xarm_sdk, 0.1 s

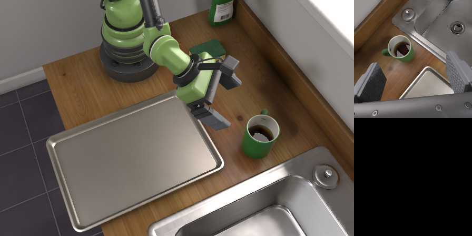R 326 -217 237, 75 3 -67, 5 -100 1, 94. Camera 370 -639 856, -17 49 -85, 94 33 0
arm.set_servo_cartesian([325.7, -217.2, 236.6, 179.4, -48.3, 3.1])
arm.set_gripper_position(850)

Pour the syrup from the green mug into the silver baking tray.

arm.set_servo_cartesian([363.0, -194.2, 190.9, 179.7, -46.7, 14.9])
